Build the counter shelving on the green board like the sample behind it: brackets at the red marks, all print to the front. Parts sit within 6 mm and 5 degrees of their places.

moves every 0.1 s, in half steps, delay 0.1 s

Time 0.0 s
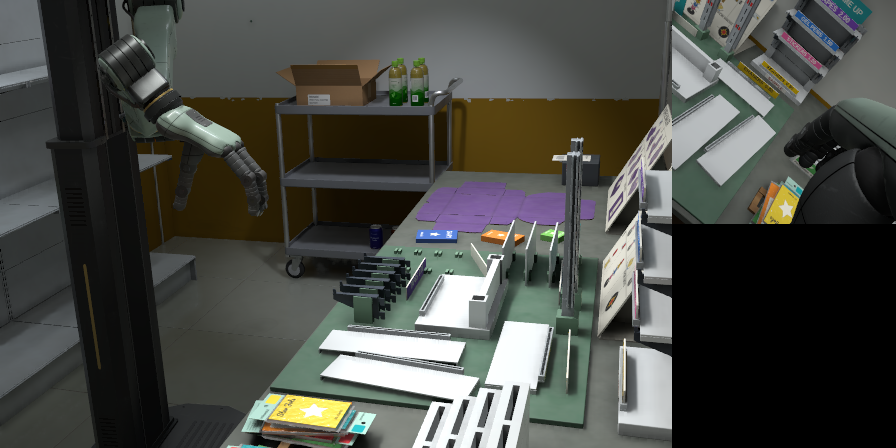C518 R447592581500600500598500480115t519487648i527625649m505626650r484626645e405568660

hold
R506502517
R513506540
R523512568
R530516591
R533520601
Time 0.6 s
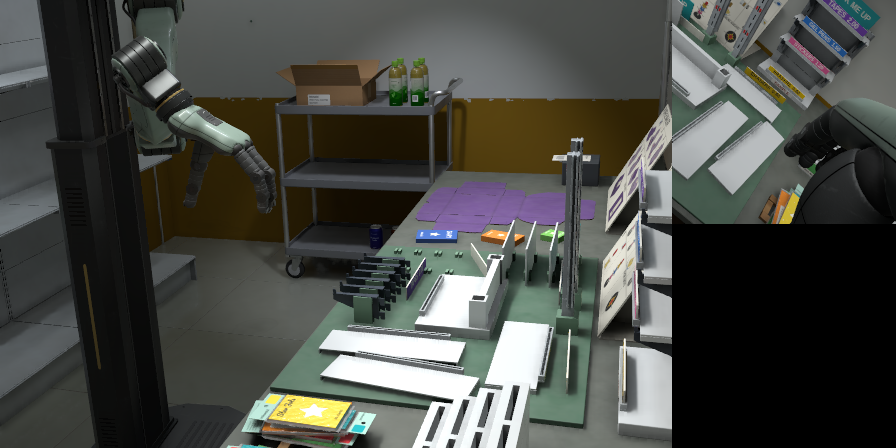C518 R451594594500600499598500480115t519487648i527625649m505626650r484626645e408580669

R534520603
R534520603
R534520603
R534520603
R534518603
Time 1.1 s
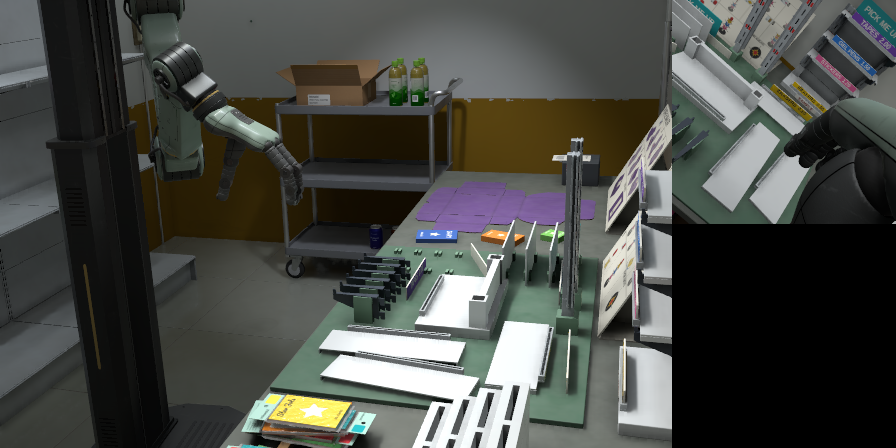C518 R461599623500600499598500480115t519487648i527625649m505626650r484626645e411597687

R532518603
R532520603
R534518603
R534516603
R532516603
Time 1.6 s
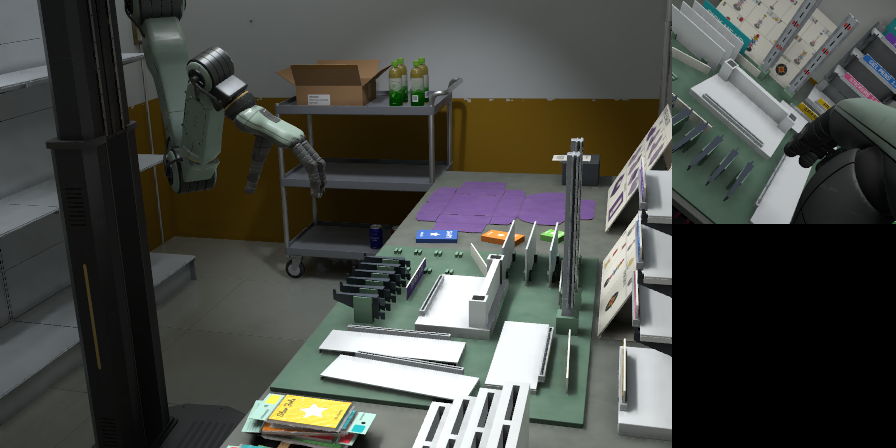C518 R470604651500600499598500480115t519487648i527625649m505626650r484626645e413608707

R532516603
R530514604
R530514604
R530514604
R530512602
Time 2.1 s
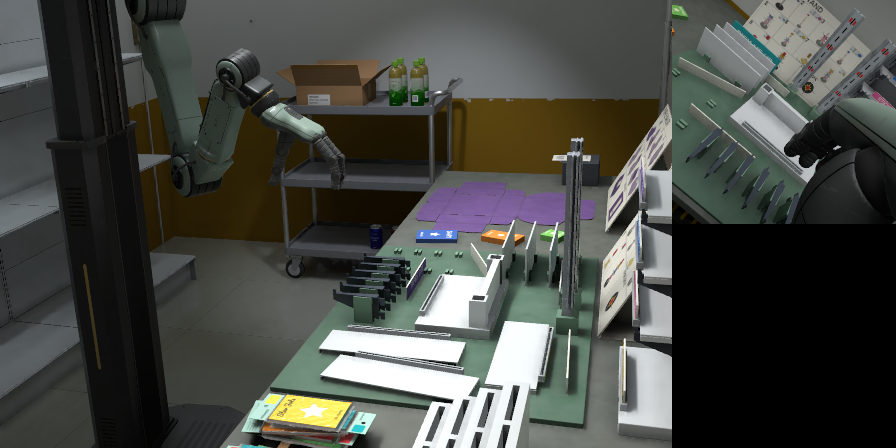C518 R479608680500600499598500480115t519487648i527625649m505626650r484626645e411614726

R528512603
R528510604
R528510603
R526508597
R522508585
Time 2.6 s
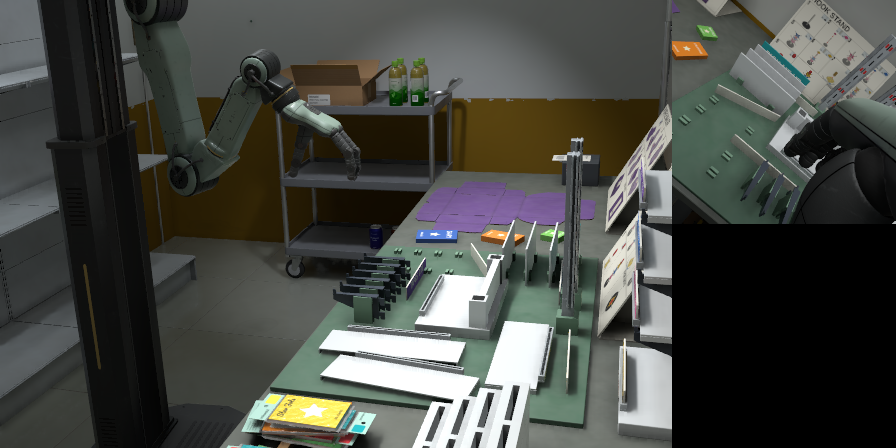C518 R487611709500600499598500480115t519487648i527625649m505626650r484626645e406617739

R520506573
R516506562
R512504549
R510502537
R506502525
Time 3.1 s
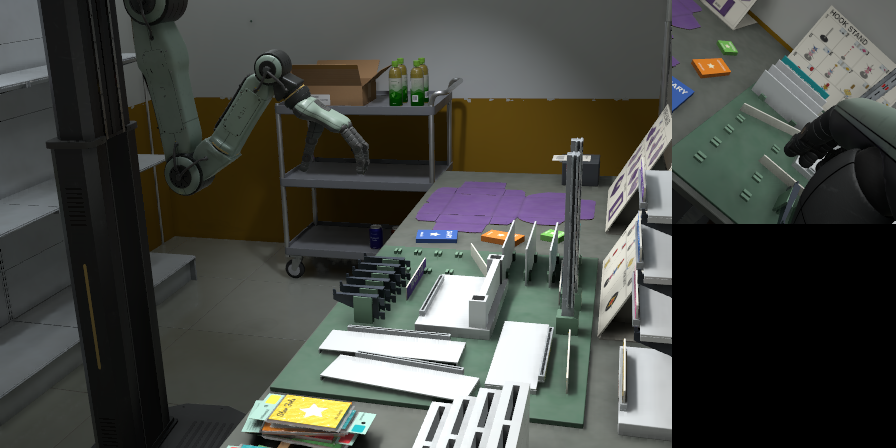C518 R491612725500600500598500480115t519487648i527625649m505626650r484626645e404617743

R504502513
R501500504
hold
hold
hold
B500500497
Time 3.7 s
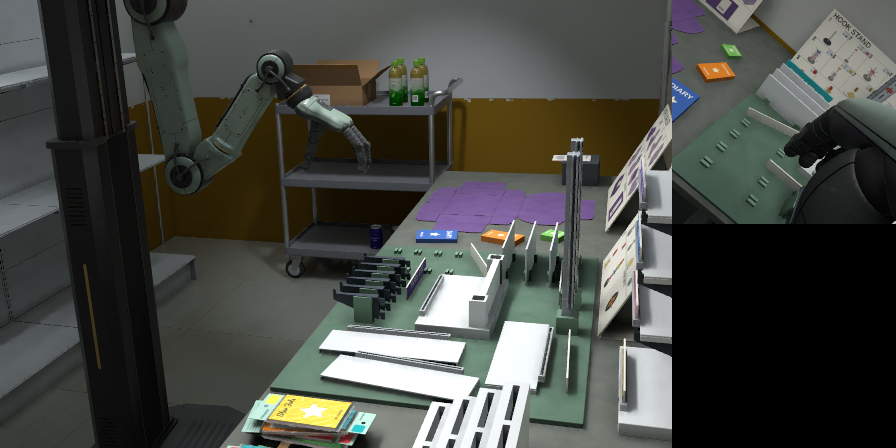C518 R492613727500600500598500480115t519487648i527625649m505626650r484626645e404617744

B500500492
B500500487
B500500482
B500500477
R499500498 B500500472
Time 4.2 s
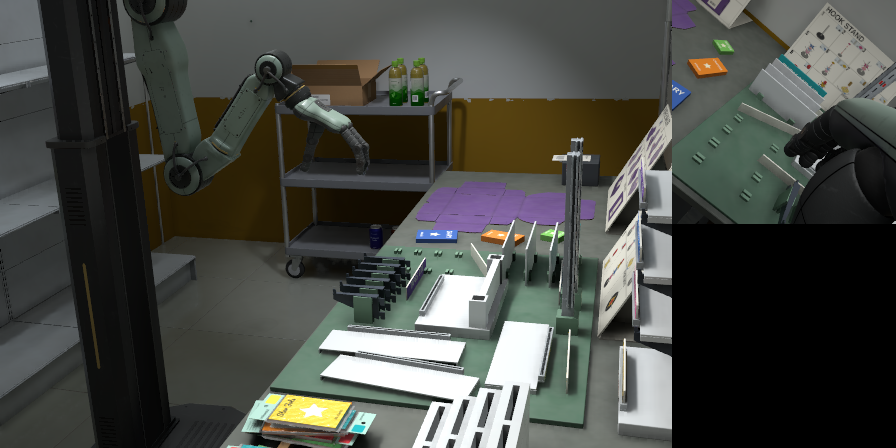C518 R491613721500600500597500476115t519487648i527625649m505626650r484626645e403617742

B500500468
B500500464
B500500460
B500500455
B500500451
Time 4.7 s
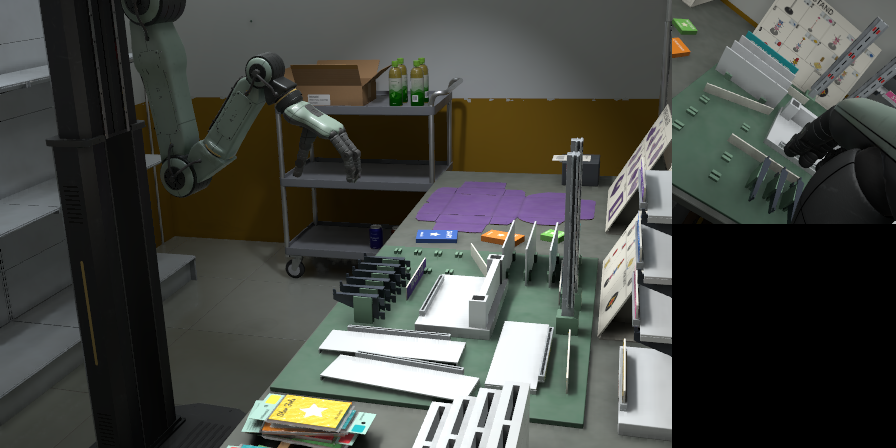C518 R485613705500600500593500463115t519487648i527625649m505626650r484626645e402617738

B500500448
B500500446
R499500498 B500500443
B500500440
B500500437
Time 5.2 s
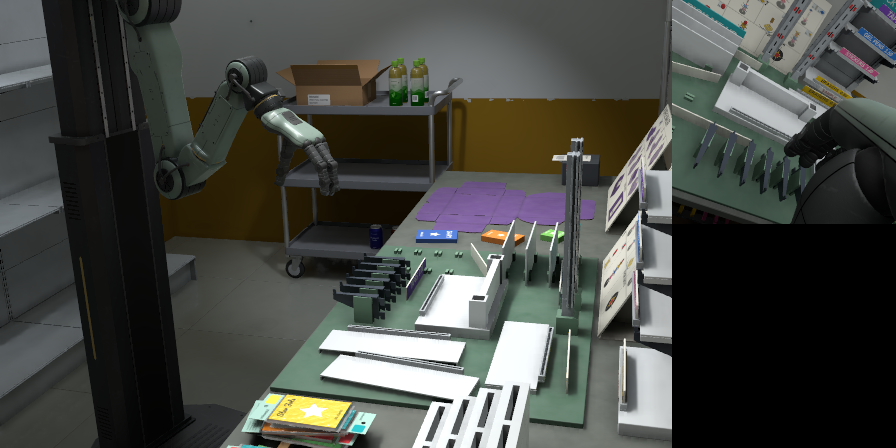C518 R472613680500600500581500442115t519487648i527625649m505626650r484626645e399617732

B500500435
B500500433
B500500432
B500500432
B500500431
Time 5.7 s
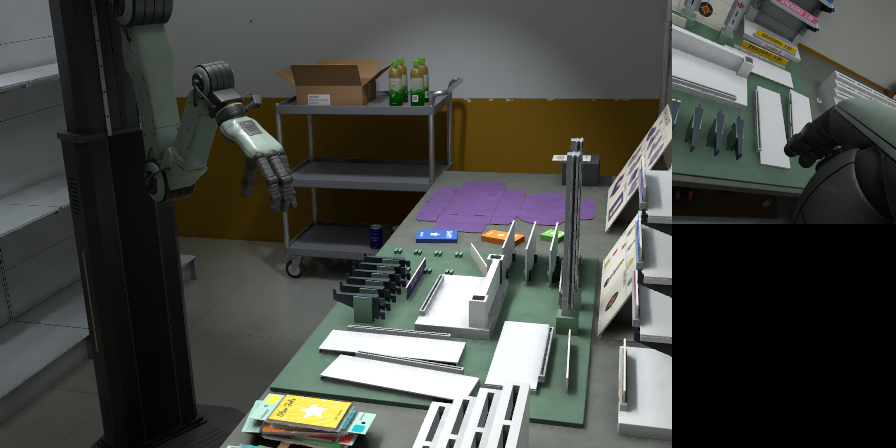C518 R453613660500600500566500425115t519487648i527625649m505626650r484626645e393617726

B500500431
B500500431
B500500432
B500500433
B500500434
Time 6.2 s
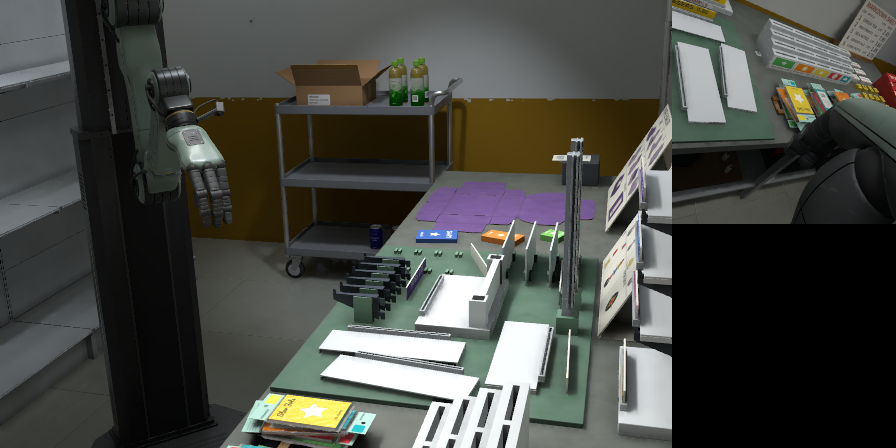C518 R426613642500600500543500410115t519487648i527625649m505626650r484626645e386617722

B500500435
B500500438
B500500441
B500500443
B500500445
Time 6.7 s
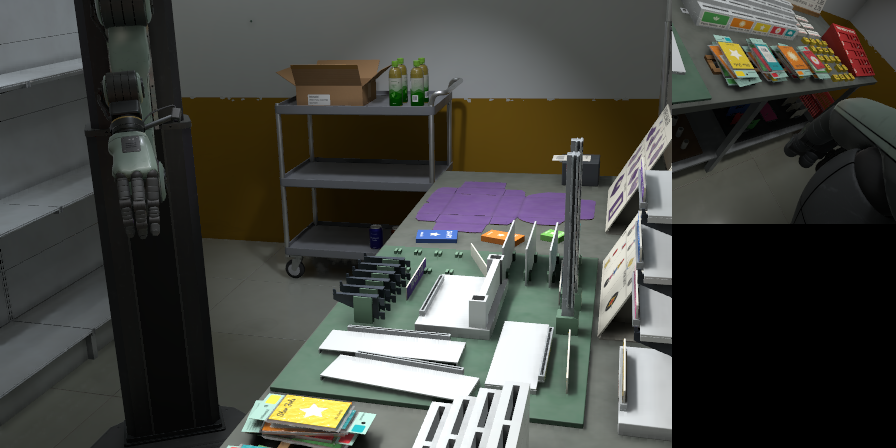C518 R398613633500600500520500402115t519487648i527625649m505626650r484626645e379617720

B500500449
B500500453
B500500456
B500500460
B500500464
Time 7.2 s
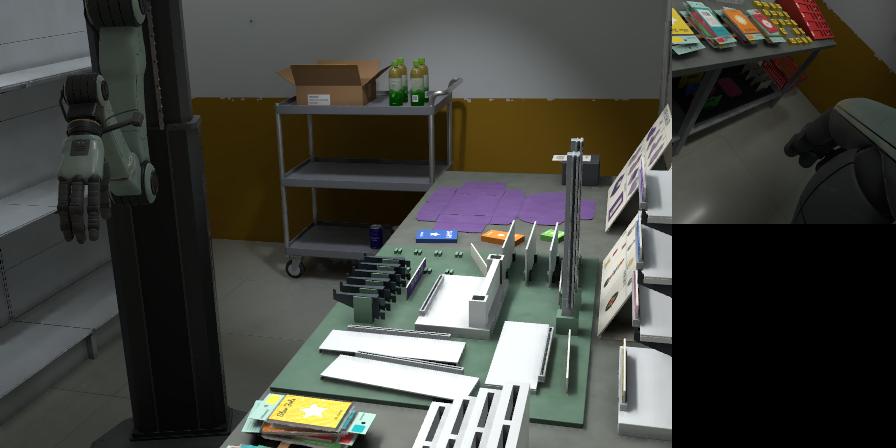C518 R376613630500600500502500400115t519487648i527625649m505626650r484626645e374617720

B500500469
R502500499 B500500474
B500500479
B500500483
R503498501 B500500488
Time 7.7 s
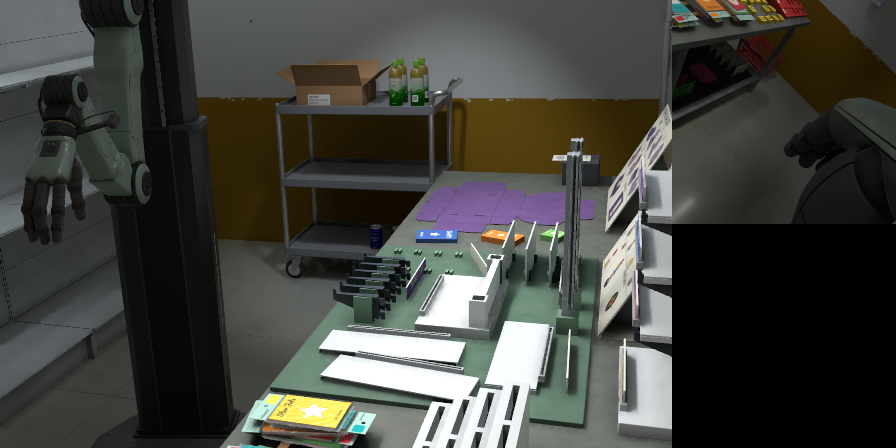C518 R363613631500600500491500400115t519487648i527625649m505626650r484626645e371617720

B500500493
R500500500
B503500505
B508500513
B513500520
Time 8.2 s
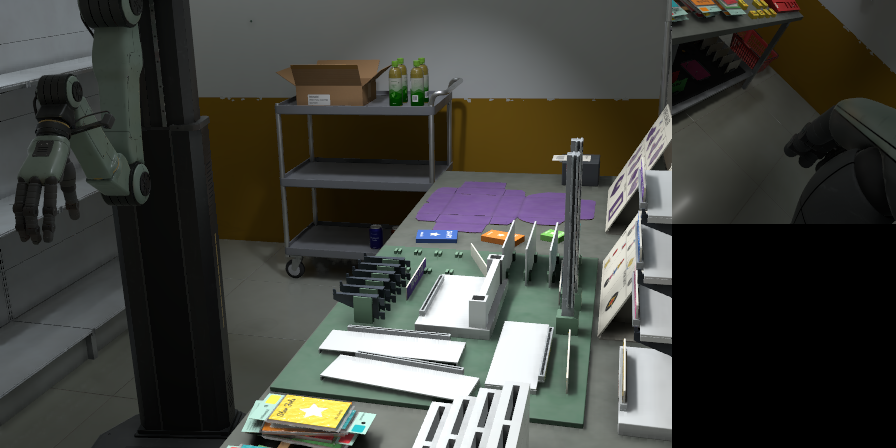C518 R362612630500600500490500400115t519487648i527625649m505626650r484626645e371617719

B518500527
R503502497 B523501534
B527501541
B530501545
B533502550
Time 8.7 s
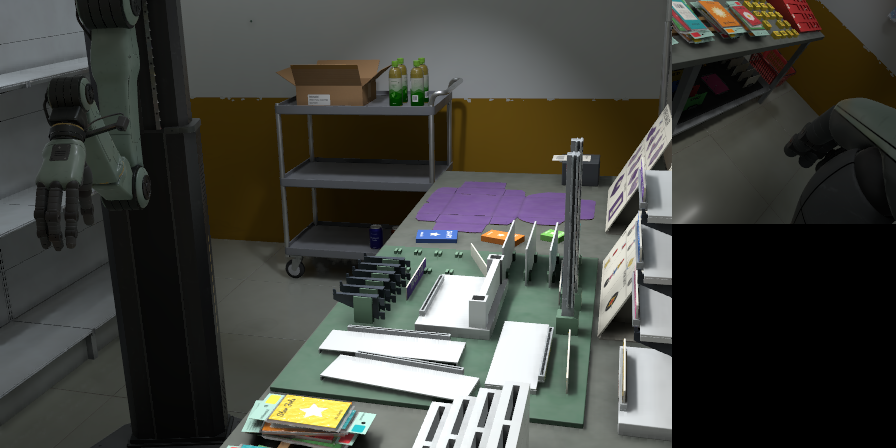C518 R377613618500600500503500400115t519487648i527625649m505626650r484626645e375617705

B537502555
B539502557
B541502561
R502500499 B543503564
B544503565
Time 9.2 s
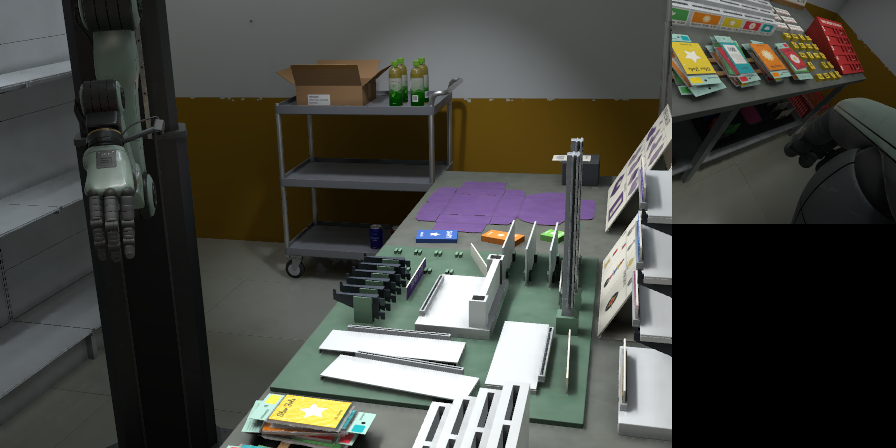C518 R407613600500600500525500403115t519487648i527625649m505626650r484626645e385617684

B544503565
B544503565
B543503564
B542503562
B540503559
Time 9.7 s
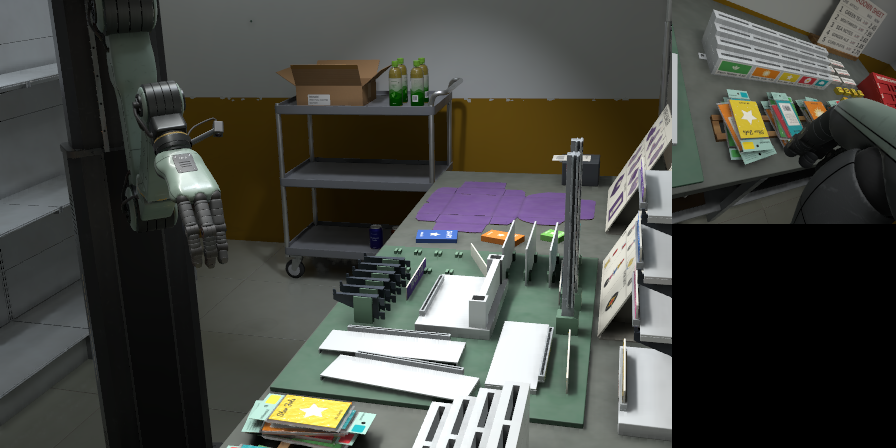C518 R445613589500600500549500413115t519487648i527625649m505626650r484626645e402617665

B538502555
B535502550
B532502547
B528502542
B525501535
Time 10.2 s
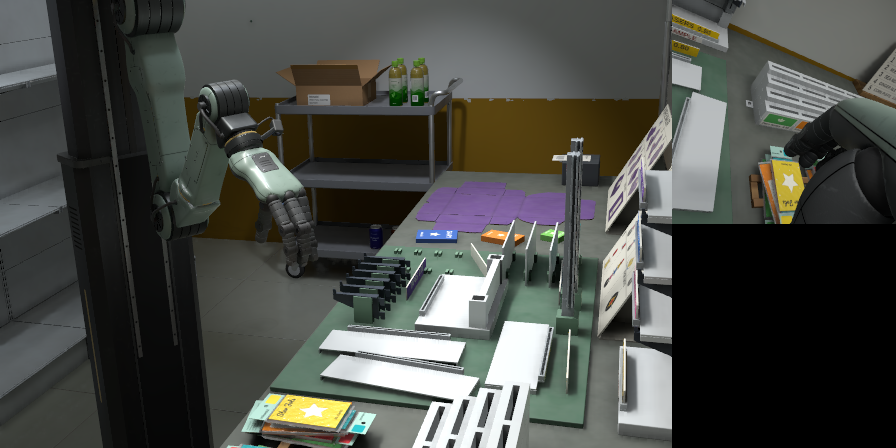C518 R477613587500600500566500425115t519487648i527625649m505626650r484626645e418617653

R498498501 B520501528
B515501523
B510501517
R496498501 B506501510
hold
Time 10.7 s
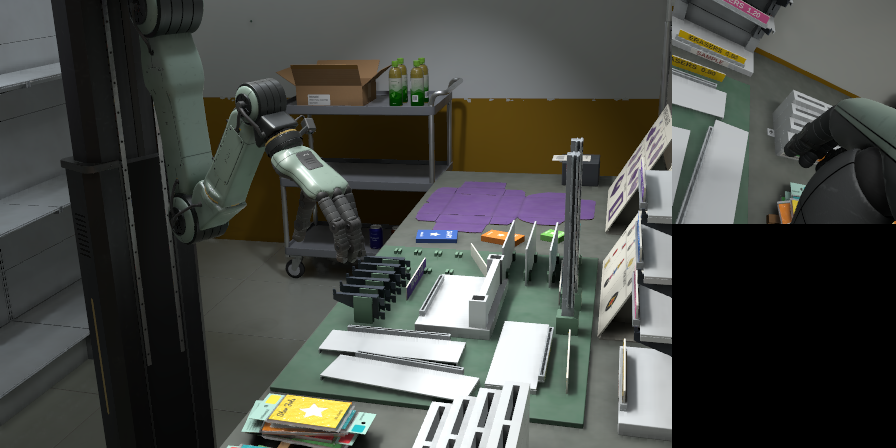C518 R491613588500600500572500431115t519487648i527625649m505626650r484626645e425617649

hold
hold
hold
hold
hold
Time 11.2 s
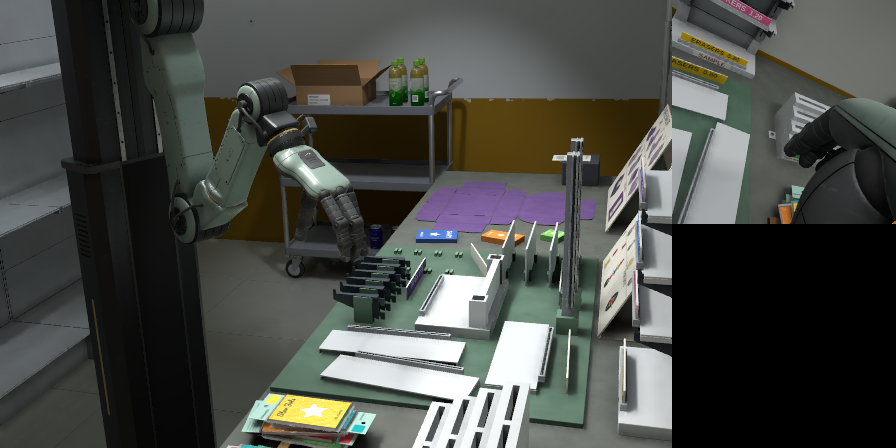C518 R491612588500600500573500431115t519487648i527625649m505626650r484626645e425617649

hold
hold
B500500500
Ri501500500r500492501
Ri502500500m501500500r500462497
Ri503500500m502500500r502429468
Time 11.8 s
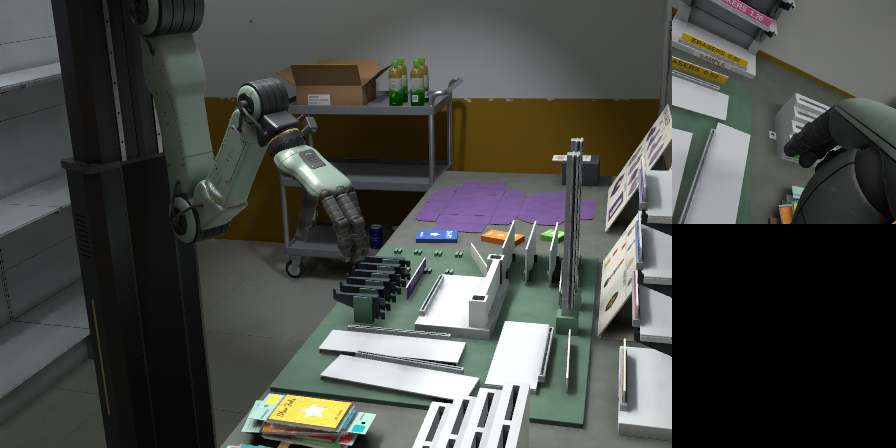C518 R491612588500600500573500431115t519487648i528625649m505626650r484611646e425617649

Rm503500500r502437444
Rr504467442
Rr501493466
hold
hold
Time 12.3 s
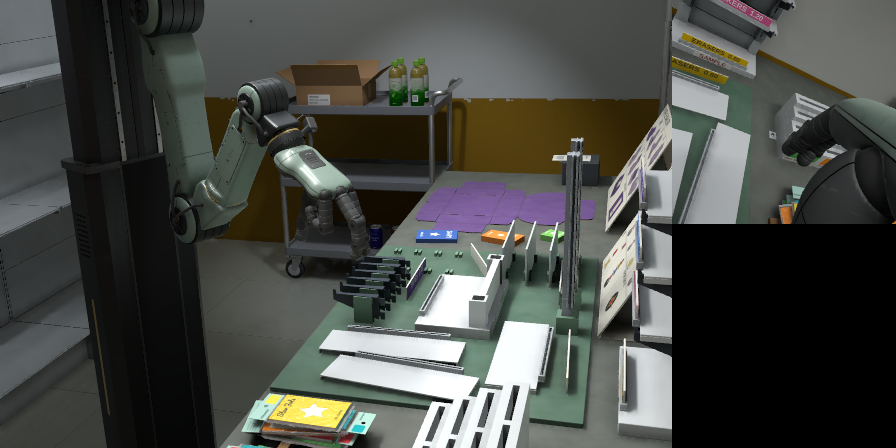C518 R491612588500600500573500431115t519487647i530625649m508626650r486548581e425617649

R509514495500512500500t500503501i500494501m500497500
R520528491500526500500t500506501i500493501m500493500
R532542487500536500500t500507501i500494500m500495500
R539552483500546500500i500496500m500495500
R542558482500550500500t500501500i500501500m500499500
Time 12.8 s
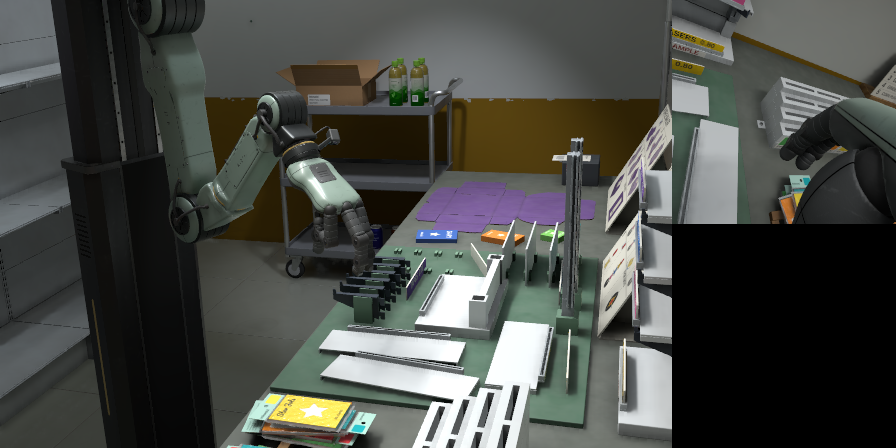C518 R497621585500600501551501414105t520494649i530617650m508619650r486548580e426617651

R542558482500550500500t500507501i500497500m500496500r500500498
R542558482500550500500t500501500i500499500m500499500r501500500
R542558482498550501500t500503500m500498500
R541558482498550501500t500509501i500496501m500495500r500501498
R541556482499550498500t500499500i501500500m500499500r499500500
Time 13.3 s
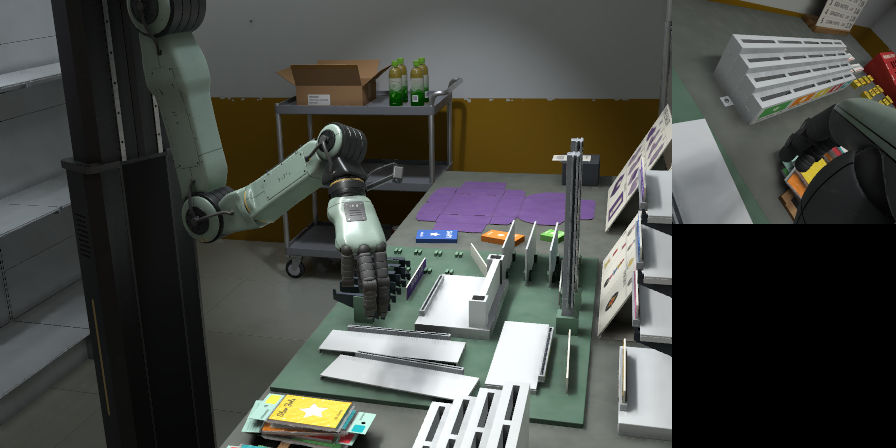C518 R509638580499600501505501400096t520500649i530615650m508615650r487548579e435616647

R539552483499546498500
R537546484500542500500r500500501
R531540486500538500500i500501500
R525534487500532500500
R520530491500524500500
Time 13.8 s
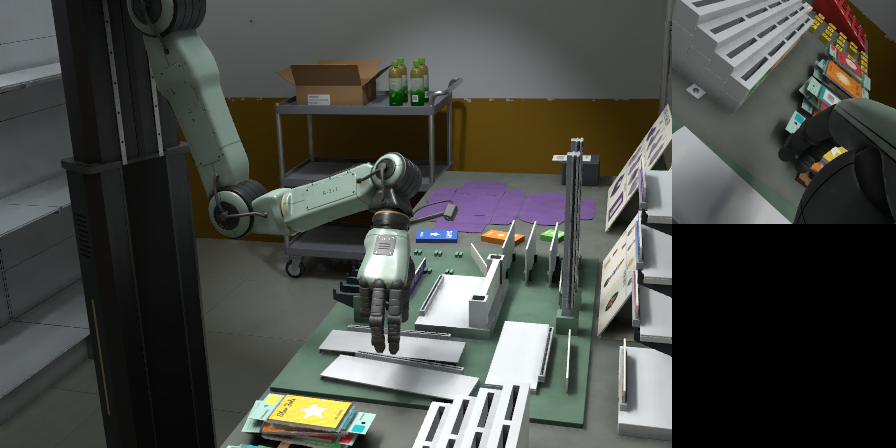C518 R518651575500600501466501406100t520497649i531616650m508616650r486549579e449612642

R515526493499518498500
R508522497499510498500
R504516499
R500508500
R500502500500500500500
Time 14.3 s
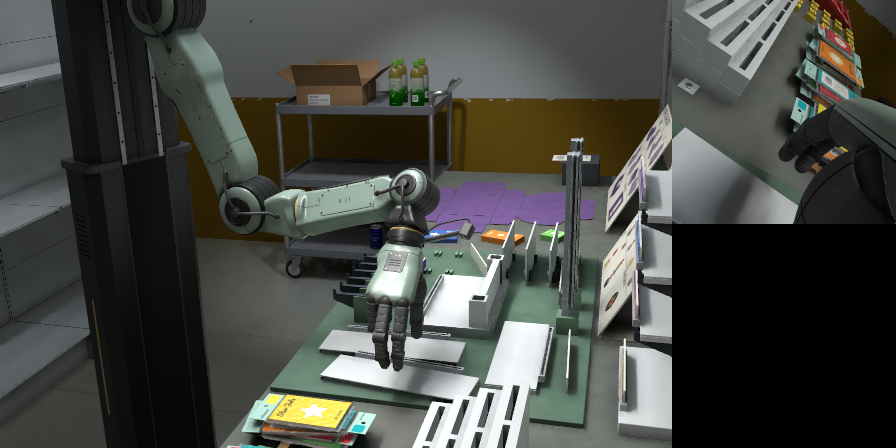C518 R520656574500600501458501409100t520496649i531616650m508616650r486549579e452610640

hold
hold
R498522501
R496544501
R498550501
R500544500
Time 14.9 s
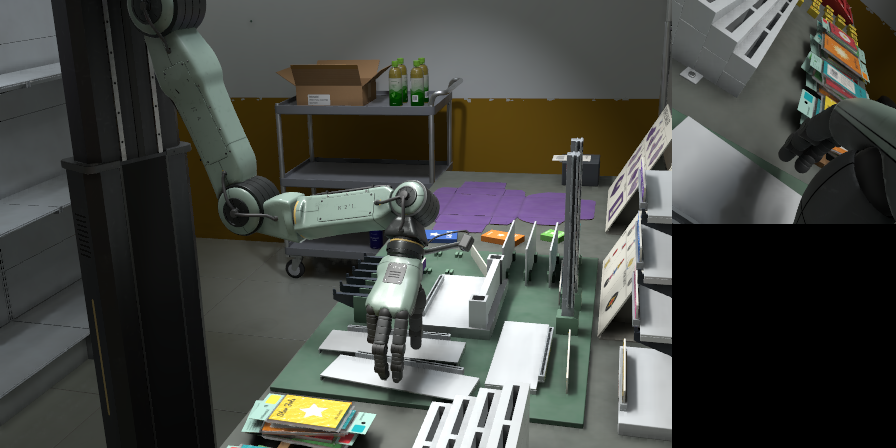C518 R520664574500600501458501409100t520496649i531616650m508616650r486549579e451611641

R500532500
R500520500
R500510500
hold
hold
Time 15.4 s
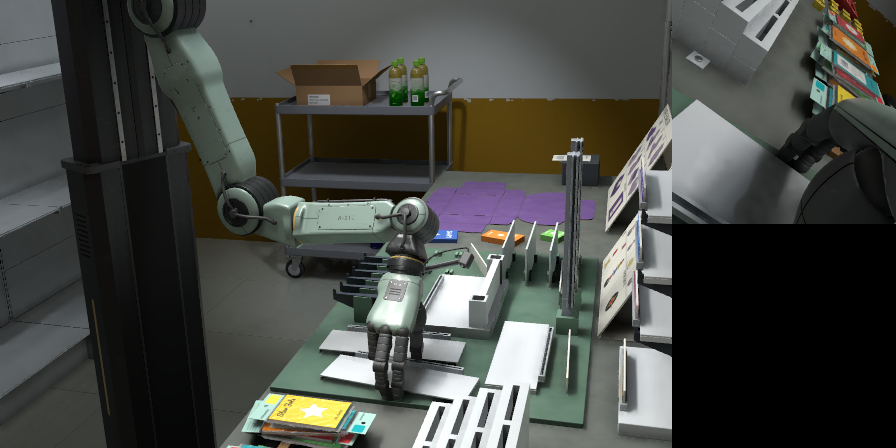C518 R520669574500600501458501409100t520496649i531616650m508616650r486549579e451611641

Rm500498500
Rt500504500i500496500m500494500
Rt500507499i500493499m500491500
Rt500510499i500490499m500495500
Rt500498500i500501500m500499500
Rt500505501i499499501m500497500
Rt501513501i499495501m500494500r500500496
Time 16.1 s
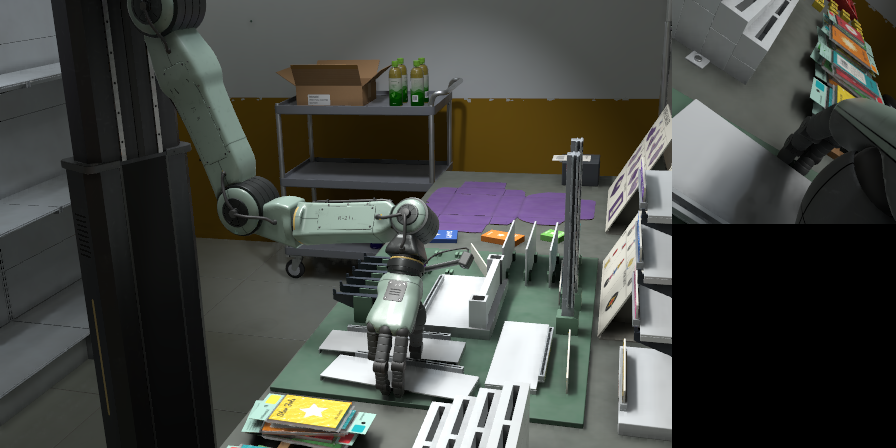C518 R520669574500600501458501409093t519499648i531611650m508611649r486549579e451611641

Rt501518501i499491501m500491500
hold
Rt500517501i500490501m500489500r500500497
Rr500500497
Rr500500497
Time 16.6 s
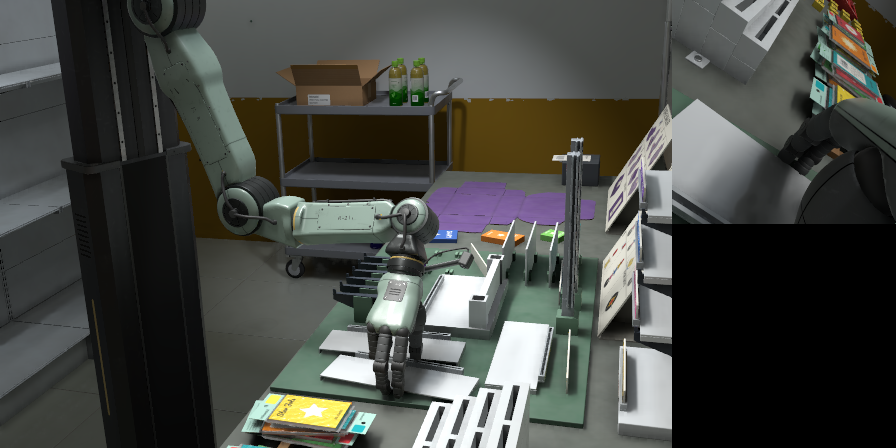C518 R520669574500600501458501409089t520502649i531610650m508611650r486549574e451611641

Rr500501497
R500496500
R500476500i499491500r500501497
R497456497
R484458490502490499500t501518500m499491499r500501497
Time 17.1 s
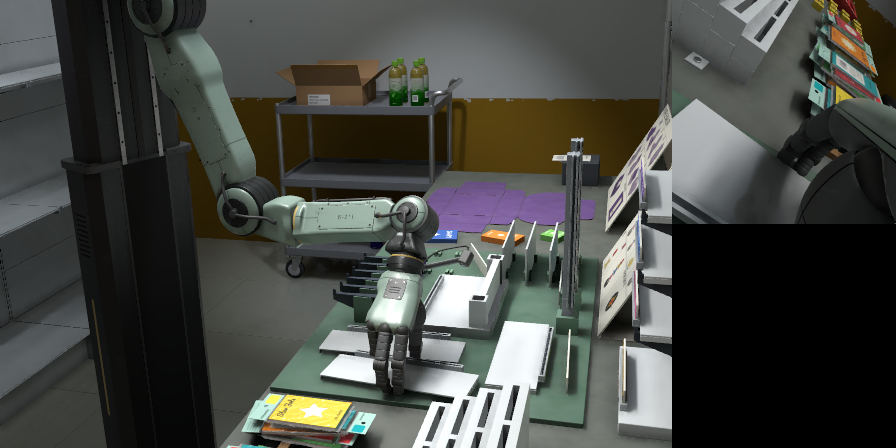C518 R520664574500600501458501409089t519501649i531609650m508610650r486550569e451611641

R472474484502482499500
R474500485502484499500
R484522490502490499500
R492526496
R497518499
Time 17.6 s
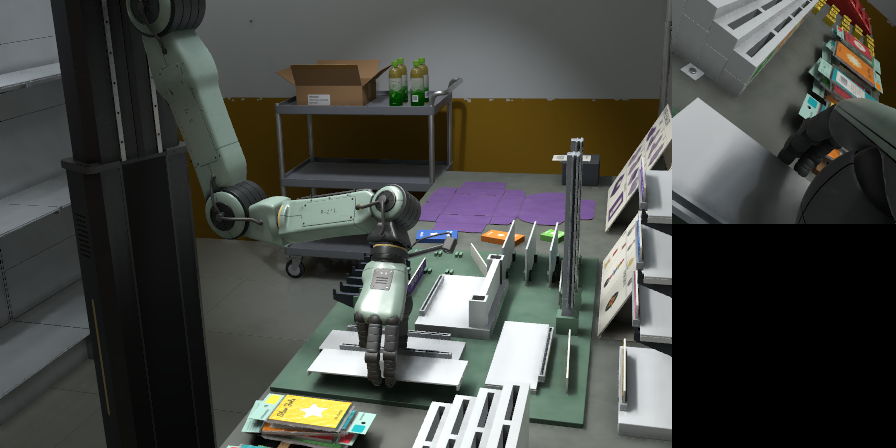C518 R514664571501600503469503405089t520501649i530610650m508610650r486551567e444613642

R500508500
hold
hold
R503506501499498504500
R503514501498496507500
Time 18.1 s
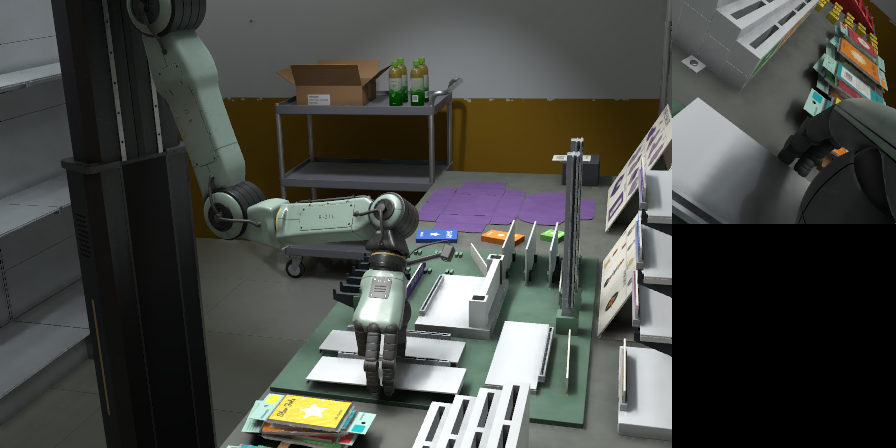C518 R514666571500600503469503405089t520501649i530610650m508610650r486551567e445613642

R502514499497496505500
R500512500
hold
hold
hold
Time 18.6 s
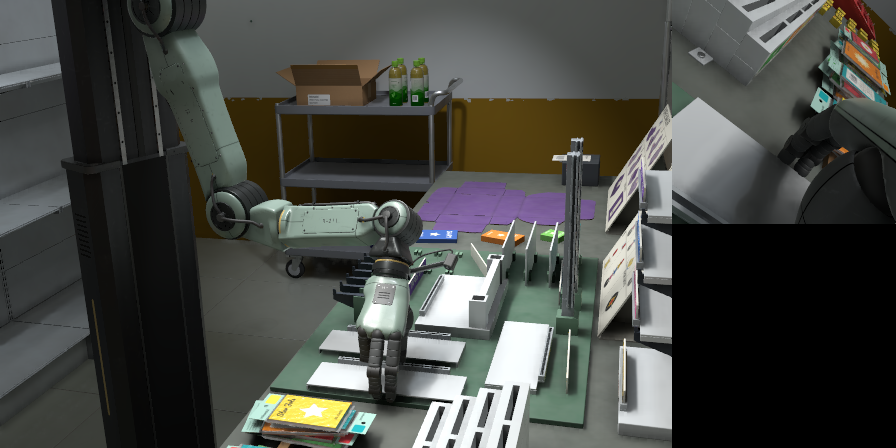C518 R515669571497600501471500404089t520501649i530610650m508610650r486551567e445613642

Rt500514501i500494501m500494500r500501500
Rt500505500i500498500m500498500
Rt500499500i500501500m500501500r500499500
Rr500499500
Rt500499500i500501500m500501500
R500500500i500501500m500501500
Rt500498500i500503500m500503500
Rt500496500i500503500m500503500
Rt500497500i500503500m500503500r500500501
Rt500499500m500502500r500499506
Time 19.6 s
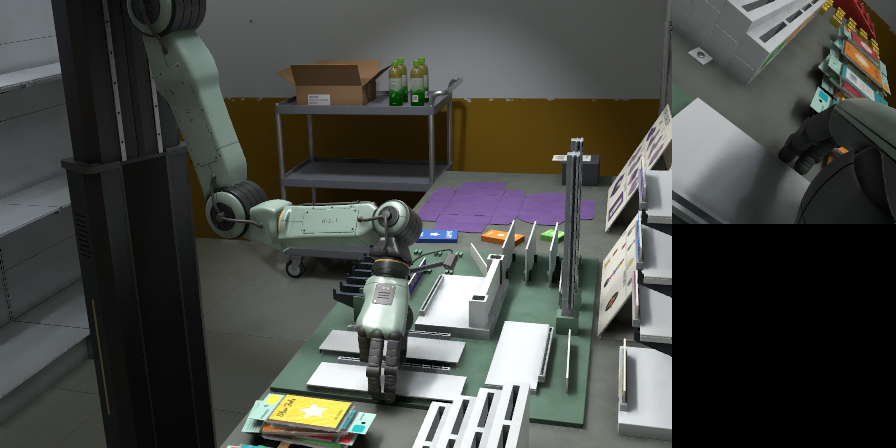C518 R514669571497600501471500404100t519495648i531615650m508615650r486550568e445613642

R500496500t500501500r500499508
R500474500
R500448500r500499506
R503428501
R508418506500496500500t500503500i500498500m500498500r500499504
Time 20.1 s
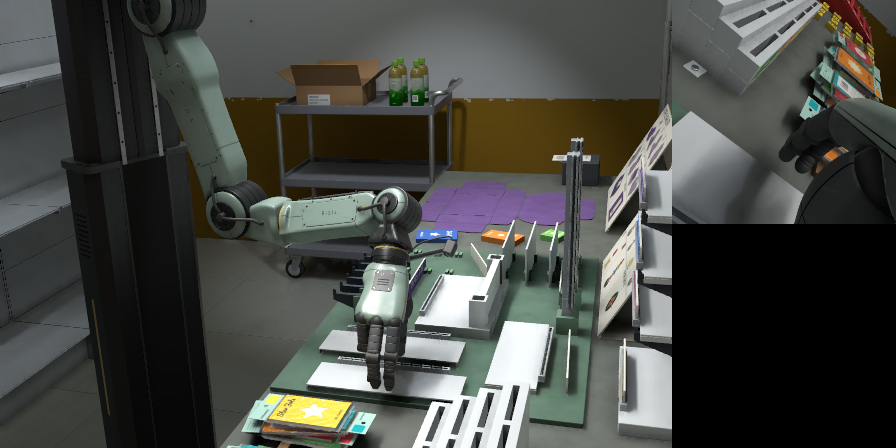C518 R515658572498600501471500404100t519497648i531615650m508615650r487549578e446613642

R525424517500482500500t500506500i500495500m500495500
R542442530500470500500t500509500i500492500m500491500r500500501
R560474541499458498500t500510500i500490500m500490500
R571502548499450498500t500511500i500490500m500489500
R575520549497448499500t500511500i500489500m500489500
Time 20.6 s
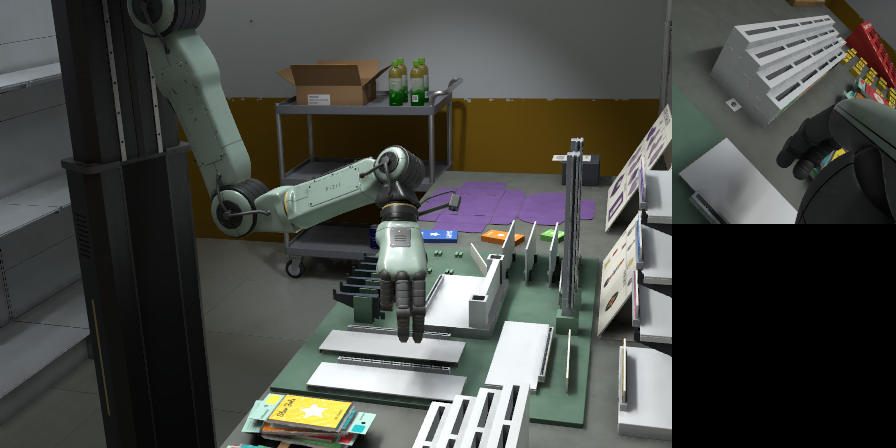C518 R530647582498600499507500400072t520511649i531602650m508602650r487548580e448612644

R578528546499446496500t500511500i500489500m500489500
R581528534499446496500t500510500i500489500m500489500
R585524520499446496500t500509500i500489500m500489500
R590520506498446494500t500509500i500489500m500489500
R595516494500446494500t500509500i500489500m500490500
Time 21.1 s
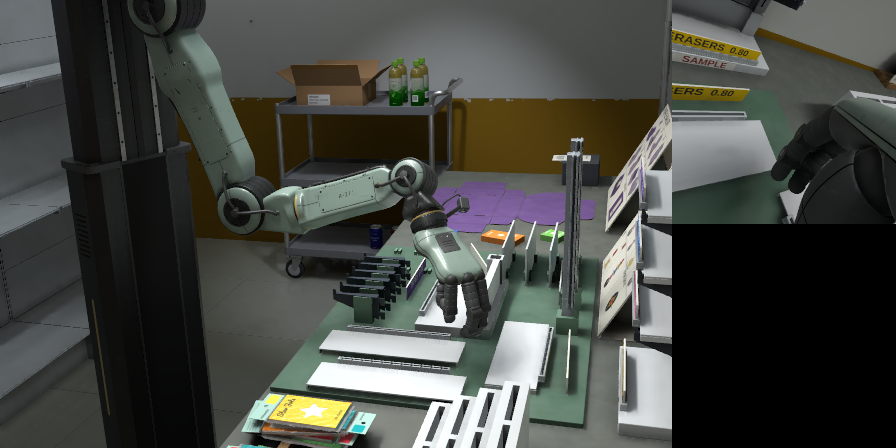C518 R551653588500600497551497414042t520524649i531586650m508585650r487548580e452611643

R596512485501446496500t500509500i500490500m500490500
R595508481498446494500t500510500i500495500m500495500
R593506482498450494500t500509500i500494500m500495500
R589504483498452494500t500500499i500498500m500498500
R579502484500458494500t500504499i500494499m500495499r500500498
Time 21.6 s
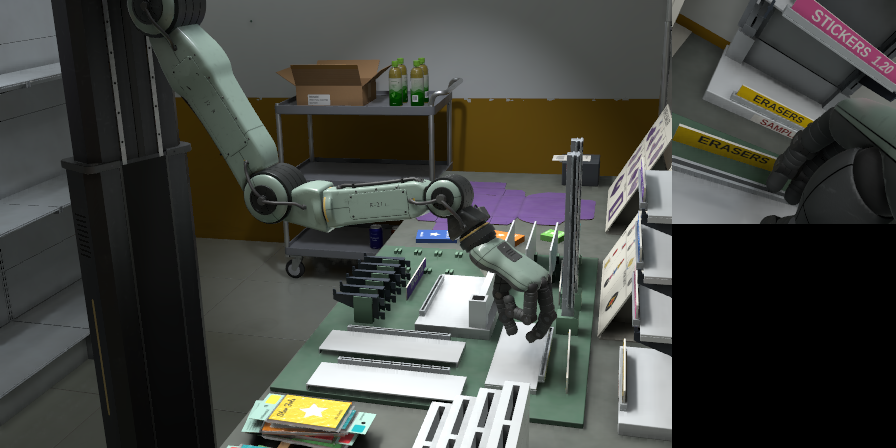C518 R577655584504600497586495450019t520537649i531574650m508575650r487548580e469601633

R567502486501464496500t500502500i500498500m500498500r500501500
R555502488499470496500r500500501
R543504490499478496500t500499500i500499500m500499500r500500501
R523510494501488497500t500506499i499496499m500496499r500500498
R508514497t500501500i500501500m501500500r500500499
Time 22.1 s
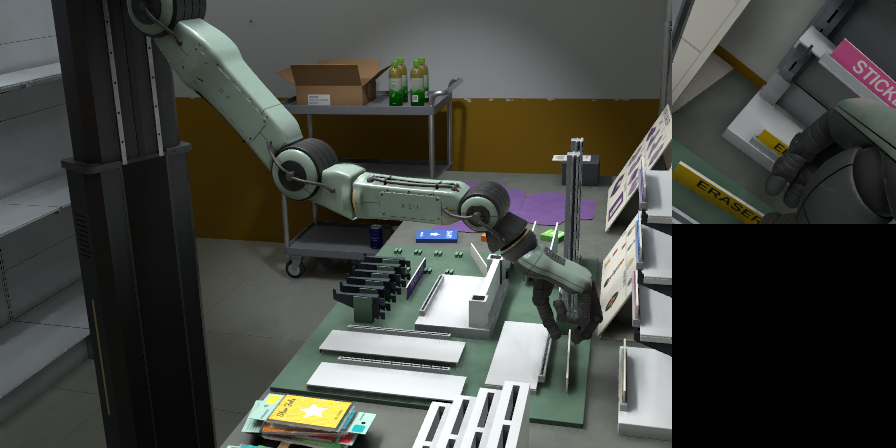C518 R591657581506600498596494473010t520541648i530570650m508571649r487549579e481589624

Ri500502500m500501500
Rr500500501
hold
hold
R502516499500498500500
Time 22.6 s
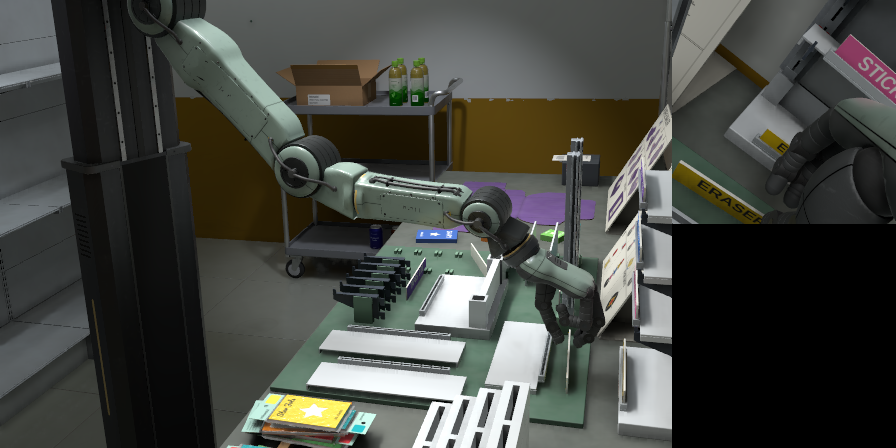C518 R591658581507600498596493473014t520540648i530573650m508573650r487549579e481589624

R502530499
R500532500
R498528501
R500520500
R500512500t500501500i500499500m500499500
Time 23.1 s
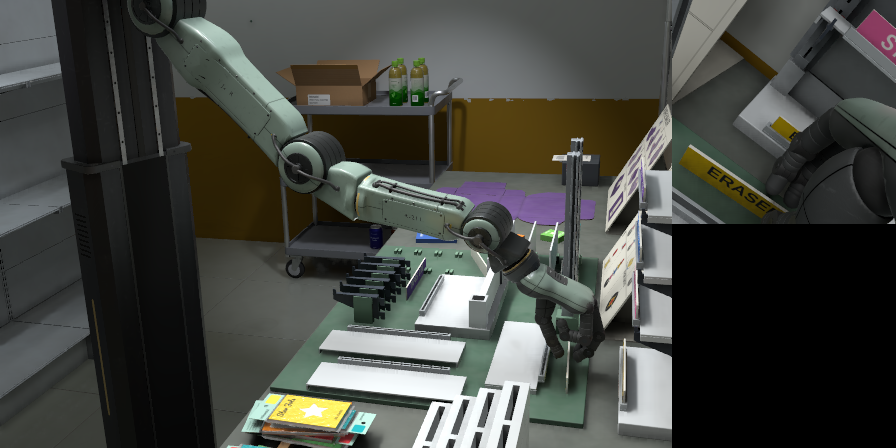C518 R591665581506600499596493473014t520540648i530573650m508573650r487549579e484586623

R500506500t500504500i500496500m500496500
hold
R500502500t500504500i500496500m500496500
Rt499504500i500495500m500496500
Rm500496500
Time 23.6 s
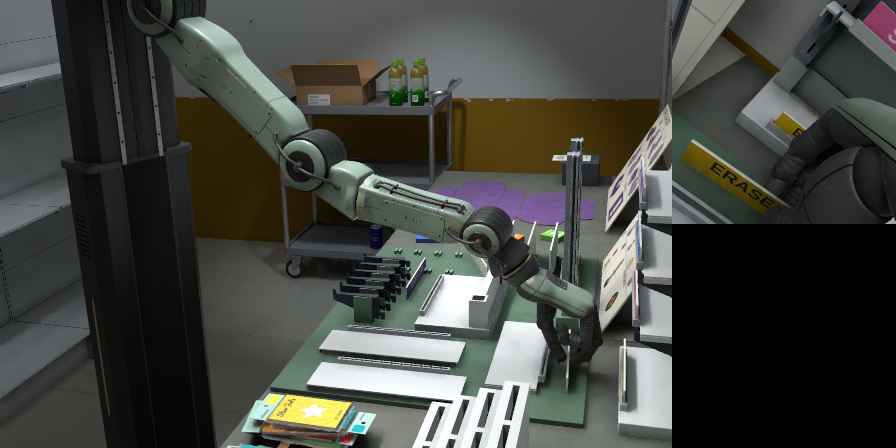C518 R591666581506600499596493473004t520545648i531567650m508567650r487549579e484586623

R500498500t500504500i500495500m500495500
Rt500501500i500499500m501500500
Rt501505498i499498499m500499499r500500499
R500496500t501510496i499496498m500497497r500500496
R499474503t501512496i499495498m499495497
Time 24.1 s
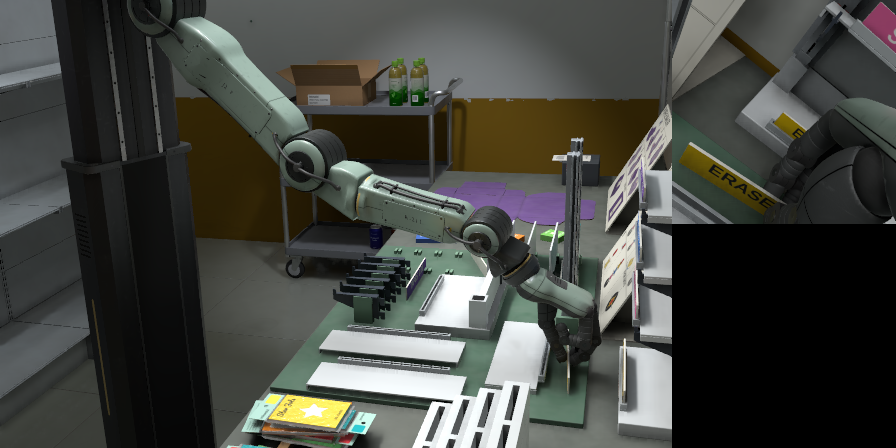C518 R591666581507600499596493473000t520547648i530565650m508565649r487549578e484586623

R497452505r500500496
R490442514i499495498m499495498r500500497
R482440523498500501500r500500497
R477446531r500501497
R467460547
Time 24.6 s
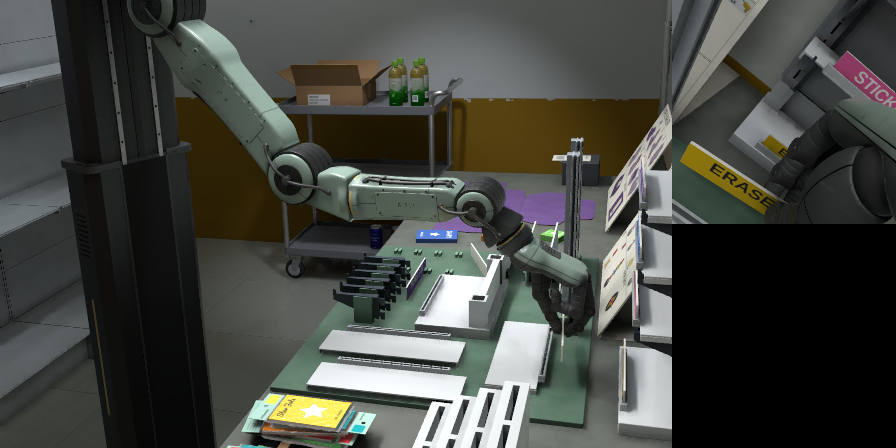C518 R588651586507600497596493473000t519547648i531565650m508565649r487549572e476595628

R457472561500502500500r500501497
R450480571
R442484580r500501497
R438486586499500503500
R439488588
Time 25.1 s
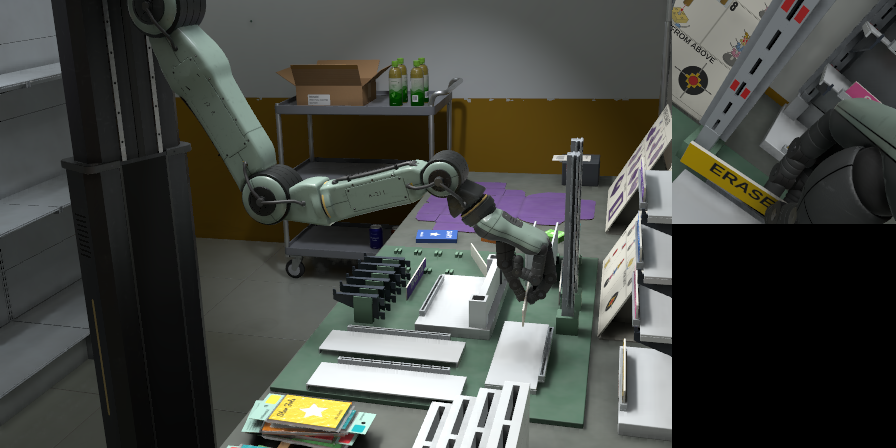C518 R574644606507600496596492472000t519547648i531565650m507565649r486551568e460607641

R439490588500502500500
R438490586500502500500
R438488586
R440488587499500503500
R440488587
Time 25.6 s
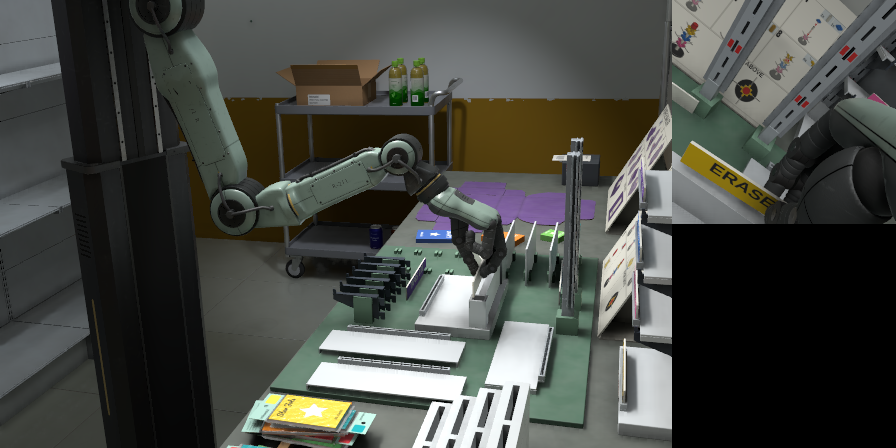C518 R557641630508600494595491471000t519547648i531565650m507565649r487551568e442615652

R440490587501502502500
R441502583
R447516575500500500500
R460536557
R473552539501500502500
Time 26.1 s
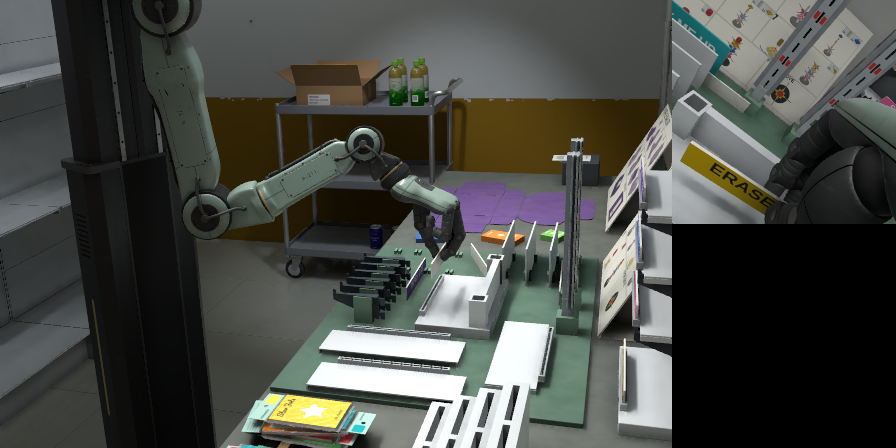C518 R542643651508599493595490470000t519547648i531565650m507565649r487551568e426617657

R486552521
R494546508
R497534503
R498522501
R500512500
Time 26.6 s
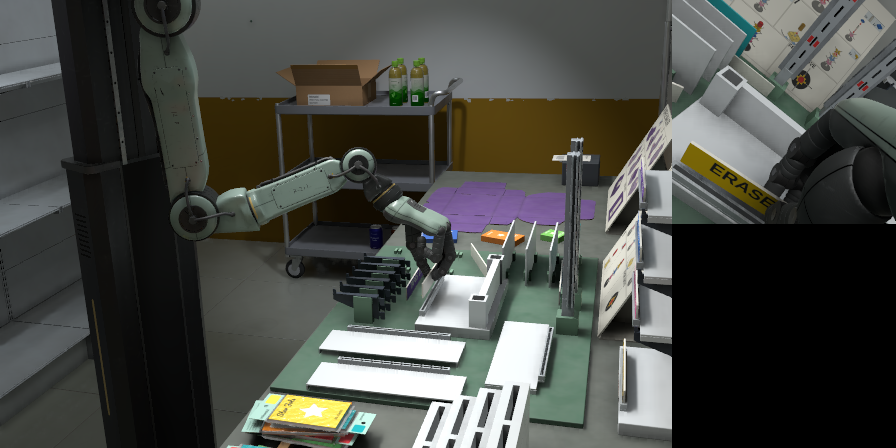C518 R540654654508600494595491470000t519547648i531565650m507565649r487551568e422618657

hold
hold
R500506500500502500500
R500514500503502501500
R500518500
